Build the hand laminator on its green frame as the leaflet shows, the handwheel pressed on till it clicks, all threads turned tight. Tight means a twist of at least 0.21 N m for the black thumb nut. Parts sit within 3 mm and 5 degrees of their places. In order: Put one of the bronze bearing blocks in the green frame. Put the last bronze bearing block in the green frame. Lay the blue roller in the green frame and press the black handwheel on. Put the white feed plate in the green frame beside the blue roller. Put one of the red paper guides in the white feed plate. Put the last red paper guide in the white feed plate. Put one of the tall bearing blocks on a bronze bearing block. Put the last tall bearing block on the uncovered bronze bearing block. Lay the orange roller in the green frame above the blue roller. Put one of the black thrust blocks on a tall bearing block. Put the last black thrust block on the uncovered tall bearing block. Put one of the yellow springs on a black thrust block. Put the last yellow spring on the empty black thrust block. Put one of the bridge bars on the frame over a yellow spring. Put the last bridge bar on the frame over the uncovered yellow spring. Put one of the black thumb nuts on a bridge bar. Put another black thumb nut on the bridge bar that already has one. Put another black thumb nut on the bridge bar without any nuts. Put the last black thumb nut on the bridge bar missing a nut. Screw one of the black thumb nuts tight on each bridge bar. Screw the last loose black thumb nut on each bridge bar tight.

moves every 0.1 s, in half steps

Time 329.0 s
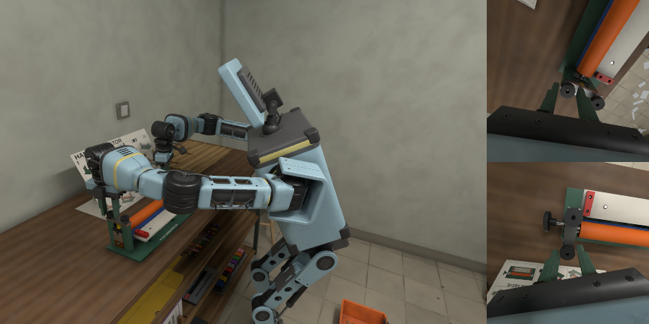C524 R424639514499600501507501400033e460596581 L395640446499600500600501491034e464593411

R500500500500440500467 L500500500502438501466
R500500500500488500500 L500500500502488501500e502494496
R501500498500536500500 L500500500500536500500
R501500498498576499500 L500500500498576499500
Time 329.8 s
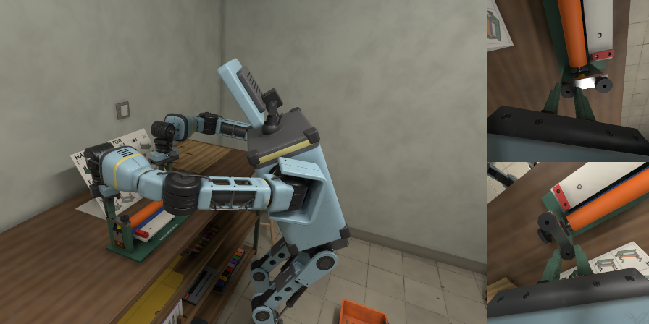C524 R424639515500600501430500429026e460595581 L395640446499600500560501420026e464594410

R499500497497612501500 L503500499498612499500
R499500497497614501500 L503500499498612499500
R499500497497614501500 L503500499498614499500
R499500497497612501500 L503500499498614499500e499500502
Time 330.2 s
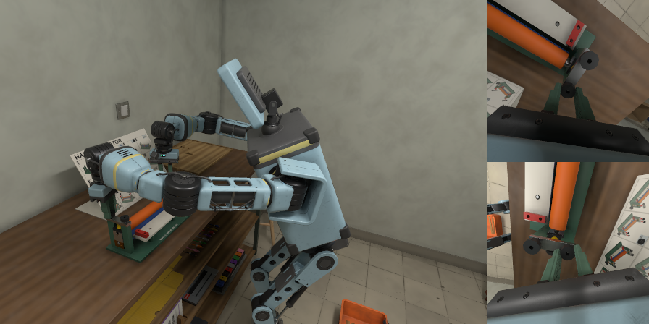C524 R424639515500600501400500505026e460595581 L395640446499600501480501402026e464595411

R497500496497612501500 L504500497497612501500
R497500496499614502500e501488498 L502500496497612501500
R497500496499614502500 L502500496497614501500
R497500496499612502500 L502500496497614501500e501498498
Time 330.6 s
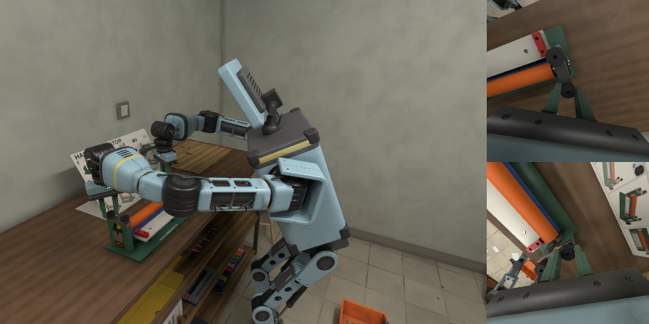C524 R424639515500600501437500577026e460593581 L395640446499600501414500449026e464595410

R497500496499612502500 L502500496497612501500
R497500496499614502500 L502500496497612501500
R496500498499614502500 L502500496497612501500e500496500
R496500498499612502500 L500500496496614503500
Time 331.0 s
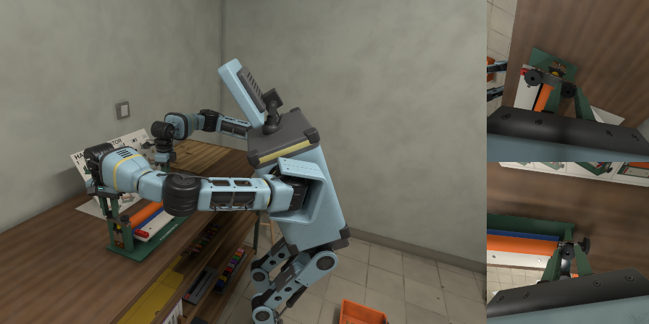C524 R424640514501600500515500599026e460592581 L395640446500600501405500530026e464595411

R496500498499612502500 L500500496496614503500
R496500498501614503500 L500500496497612501500
R496500498501614503500 L500500496499612502500e499496497
R496500498499612502500 L500500496499612502500
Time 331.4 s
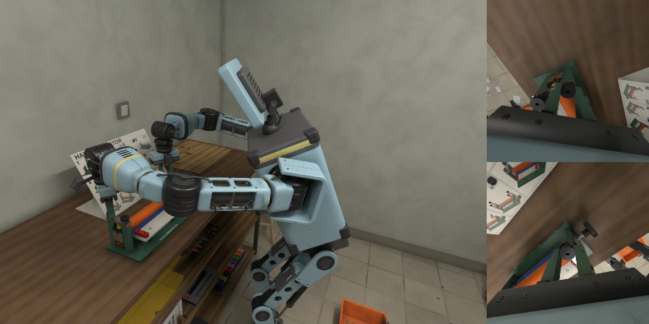C524 R424640514500600500583500555026e461590581 L395640446500600501459500591026e464595411

R498500499499608502500e504484502 L499500497499608502500
R498500499500590500500 L499500497499590502500
R498500499500566500500 L499500497499566502500
R498500499500536500500 L499500497499534502500
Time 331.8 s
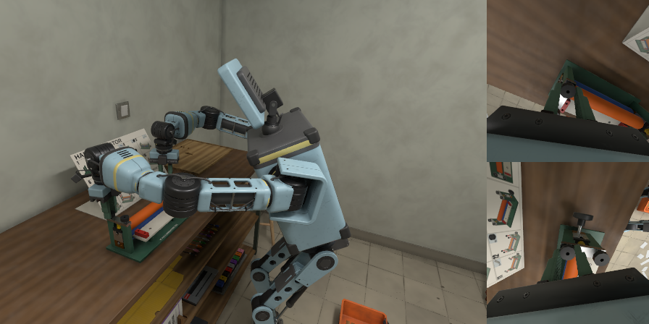C524 R424640514500600500600500499026e461588581 L395640446500600501517500599026e464596411

L499500497499512502500
hold
hold
R498500499500476500510 L499500497499476502510
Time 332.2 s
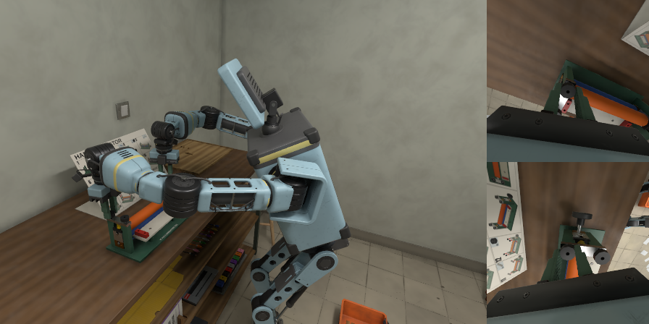C524 R424640514500600500600500499026e461588581 L395640446500600500517500598026e464596410

R498500499500450500508 L499500497499448502508
R500500500500420500500 L498500499500418500500e502490501
R500500500500400500500 L499500502500398500500
R501500503502390501500 L501498503500390500500
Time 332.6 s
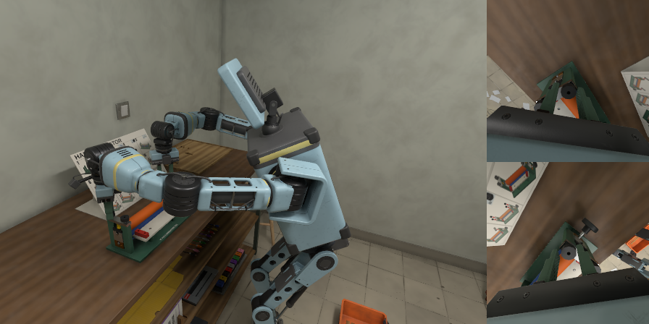C524 R424639514500600500582500558034e461589581 L395640446499600500455500589034e464595410

R500502500502388501500 L502502501500388500500
R500500500500386500500 L499500497500388500500
R500500500500386500500 L498500499502388501500e501498498
R500500500500388500500 L499500502502388501500
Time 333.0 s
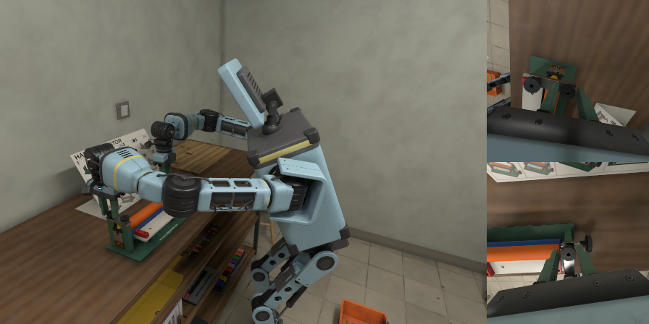C524 R424640514500600501511499599034e460592581 L395640446499600500404499527034e464595410

R500500500500388500500 L502500501500388500500e500496500
R500500500500388500500 L502500501500386500500
R500500500500388500500 L500500500500386500500e502492501
R500500500500388500500 L500500500503388499500
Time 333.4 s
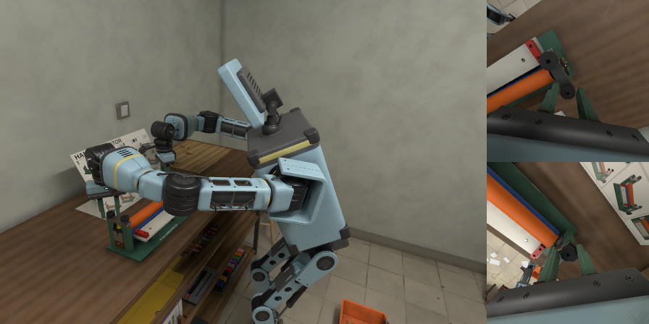C524 R424639514500600500434500575034e460593581 L395640446499600500416499446034e464594410

R500500500500386500500 L500498500502388501500
R500502500502386501500 L500500500500388500500
R500500500499388502500e500498500 L500500500500388500500e499496502
R500500500500388500500 L500502500503386499500
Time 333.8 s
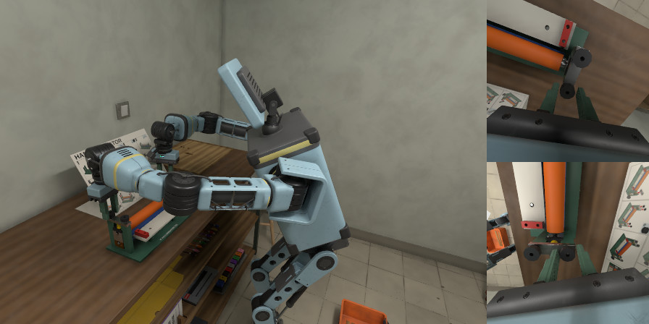C524 R424640514499600500400499501034e460594581 L395640446499600500483499401034e464594411

R500498500500388500500 L500500500502386501500
R501500498500388500500 L500500500500388500500e499498502
R500500500500388500500 L500500500500388500500
R499500502502388501500 L500498500502388501500e501494498
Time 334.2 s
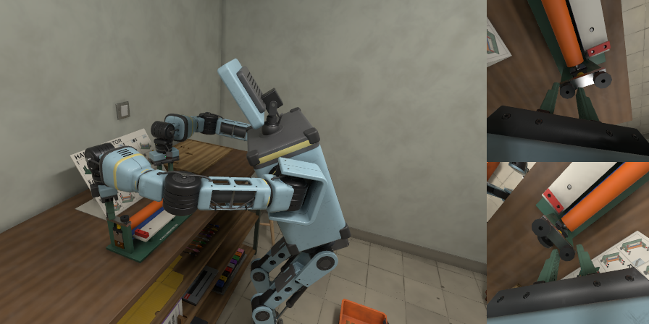C524 R424640514500600500432500427034e460596581 L395640446499600500562500422034e464594411

R500500500502388501500 L500500500502388501500
R501500498500386500500 L500500500502388501500
R500500500500390500500 L500502500501390498500e501496503
R499500502500412500500 L500500500500410500500
